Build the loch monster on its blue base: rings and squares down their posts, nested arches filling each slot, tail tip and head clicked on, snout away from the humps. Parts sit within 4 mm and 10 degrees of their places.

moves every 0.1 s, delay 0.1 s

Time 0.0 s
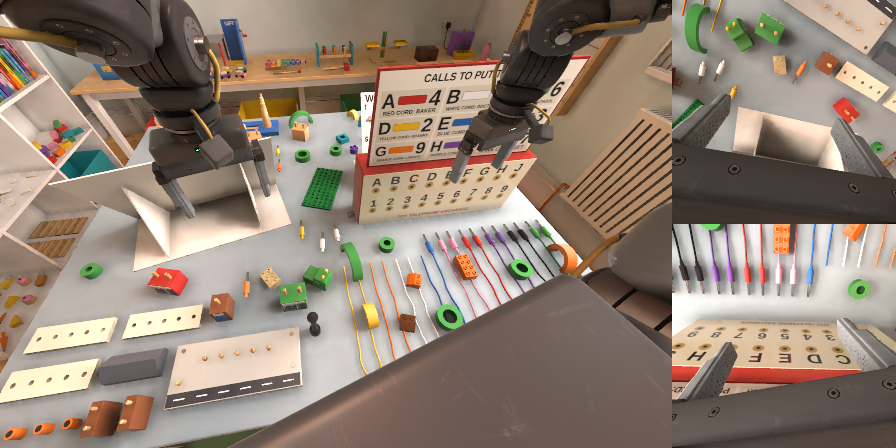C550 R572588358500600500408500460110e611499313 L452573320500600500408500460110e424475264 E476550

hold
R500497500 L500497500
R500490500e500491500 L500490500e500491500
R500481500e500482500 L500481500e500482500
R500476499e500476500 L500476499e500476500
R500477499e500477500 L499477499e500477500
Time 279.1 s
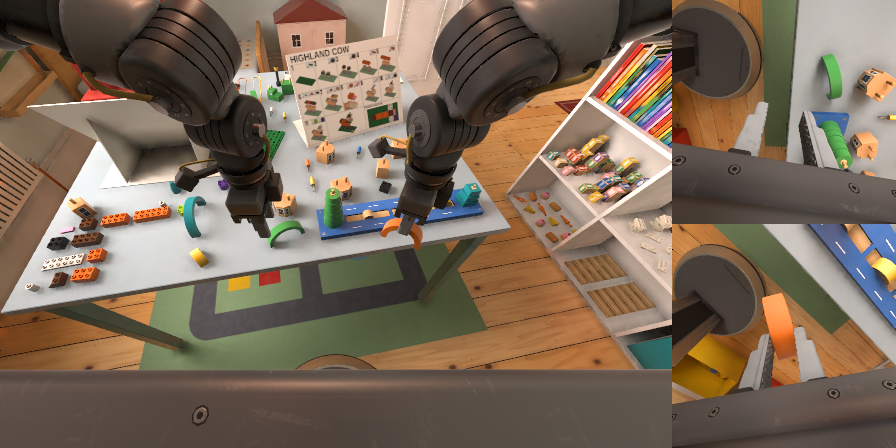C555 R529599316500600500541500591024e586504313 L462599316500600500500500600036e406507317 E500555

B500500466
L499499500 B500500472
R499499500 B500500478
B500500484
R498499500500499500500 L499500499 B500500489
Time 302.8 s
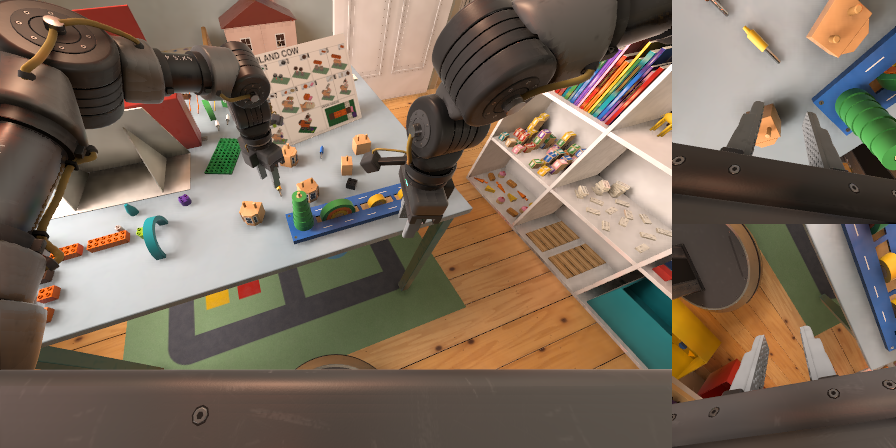C555 R529599316500600500499500600036e585505315 L449627373499600500578500437043e416533326 E500555

L441498477500478500500
L440499477499478500500
L441499477499479500500
L441499477500479500500
L441498476500479500500
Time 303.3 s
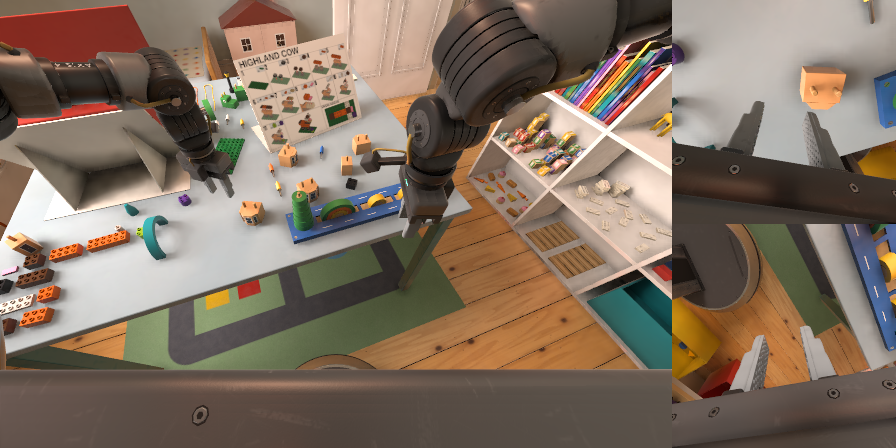C555 R529599316500600500499500600036e585505315 L419626362500600500596500471043e386533316 E500555

L440498476500478500500
L440498477500478500500e459501466
L441499478500479500500e464500466
L441499477499479500500e467500465
L448499479499481500500
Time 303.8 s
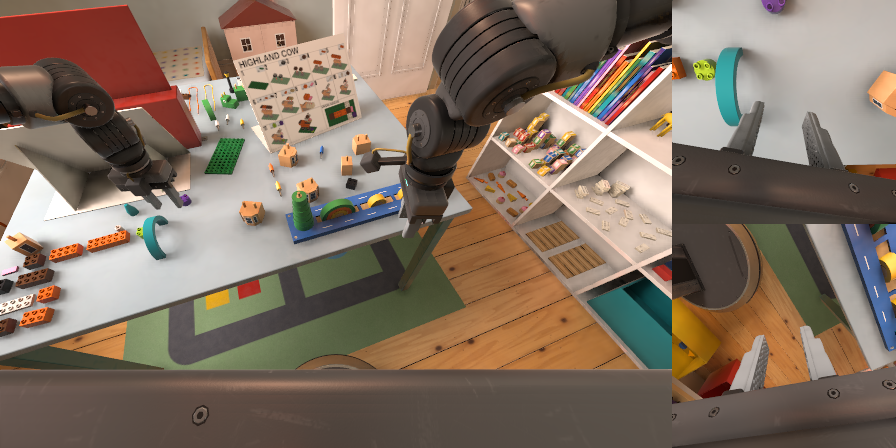C555 R529599316500600500499500600036e585505315 L388625350500600500600500509043e363534299 E500555

L457499483500485500500
L472499489500490500500
L487499495
L497499499500499501500
L501500501
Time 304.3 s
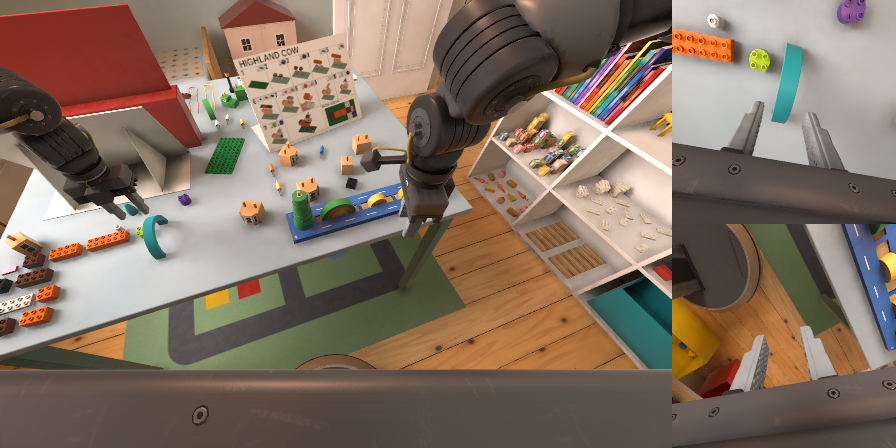C555 R529599317500600500499500600036e585504315 L370625343501600500595499532043e353535288 E500555

hold
L500500500
hold
L501507499
L503521498500499500500
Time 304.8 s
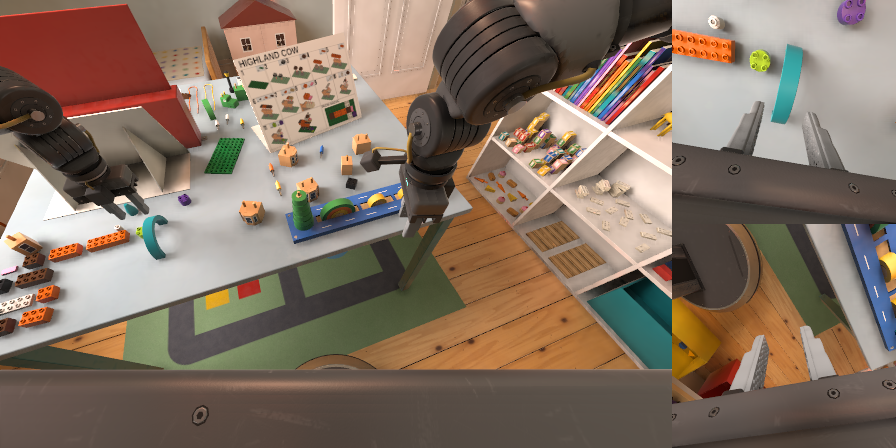C555 R529599316500600500499500600036e585504315 L370625343500600500595500532043e353535288 E500555

L503532498
L501533499
L500525500
L500512499
L501502499500500500500
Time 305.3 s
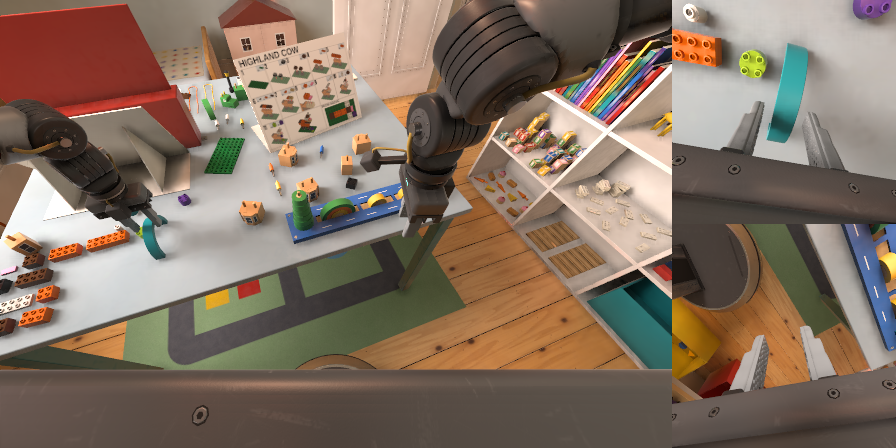C555 R529599316500600500499500600036e585504314 L370638342500600500595500532043e354541290 E500555

hold
hold
L500500500500500500460
L500500500500500500460
L500500500500500500460
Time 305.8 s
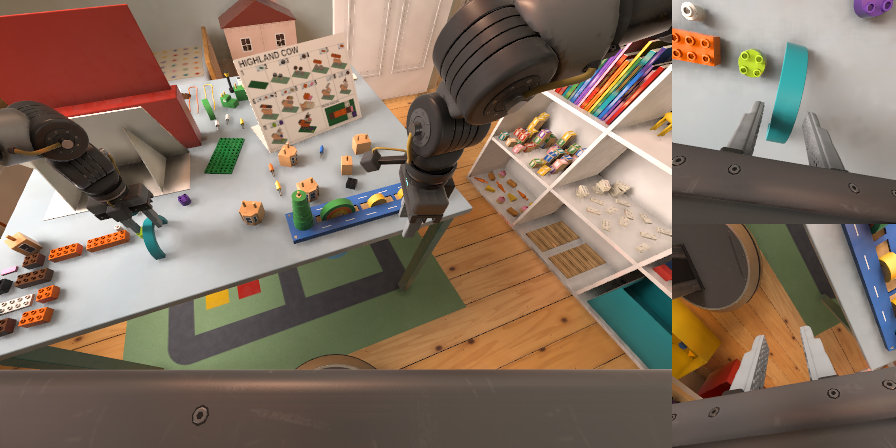C555 R529599316500600500499500600036e585504315 L370638342500600500595500532040e354542290 E500555

L500500500500500500468
hold
hold
L500497500
L500483500
L501466500
